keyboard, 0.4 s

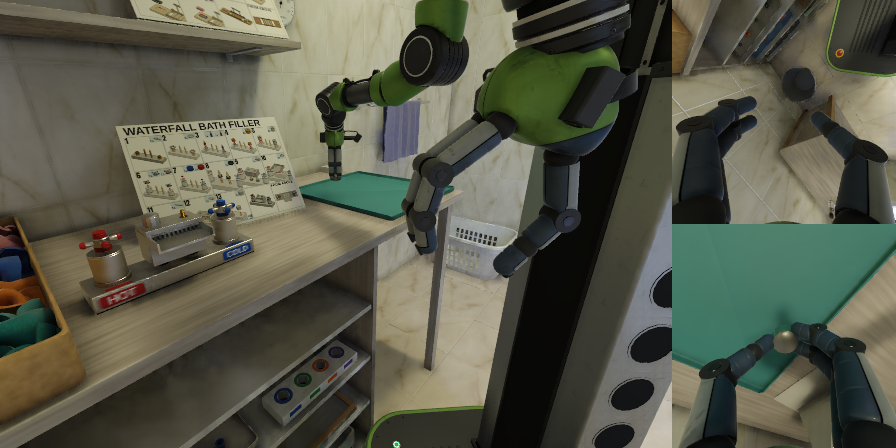R -6 230 1034, 1 100 -4, -3 -4 -100, 17, tips 0 -18 144, 12 16 146, -12 16 146. L 103 112 235, -38 93 -2, 93 38 5, 60, tips 0 39 145, 12 -38 146, -12 -38 146. Base. Camera 314, -1 36 93, 100 2 0

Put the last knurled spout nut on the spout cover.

R> a56 r18 s86 q17 x15
